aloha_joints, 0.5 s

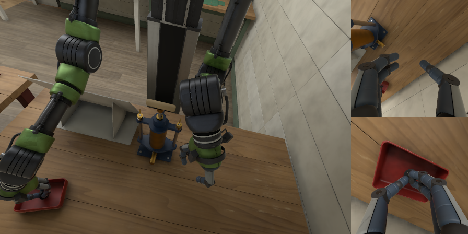R joints 4 30 45 -31 -49 -127, 658 -299 41, -6 2 -100, -74 67 6, 1, tips 0 -9 145, 12 8 147, -12 8 146. L joints -11 11 115 -30 -97 -141, 540 190 292, 0 0 -100, 77 64 0, 43, tips 0 30 146, 12 -30 147, -12 -29 147. Torso joints 724. Base. Camera 730 108 742, -62 0 -79, -19 97 14
[-0.184, 0.196, 2.007, -0.519, -1.691, -2.462, 0.34, 0.000, 0.030, 0.146, 0.012, -0.030, 0.147, -0.012, -0.029, 0.147, 0.064, 0.517, 0.779, -0.544, -0.854, -2.210, 0.00, 0.000, -0.009, 0.145, 0.012, 0.008, 0.147, -0.012, 0.008, 0.146, 0.724, 0.000, 0.000, 0.000]

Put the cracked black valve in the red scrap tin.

[-0.184, 0.196, 2.007, -0.519, -1.691, -2.462, 0.34, 0.000, 0.030, 0.146, 0.012, -0.030, 0.146, -0.012, -0.030, 0.146, 0.060, 0.541, 0.707, -0.577, -0.817, -2.170, 0.00, 0.000, -0.007, 0.145, 0.012, 0.005, 0.145, -0.012, 0.005, 0.145, 0.724, 0.000, 0.000, 0.000]
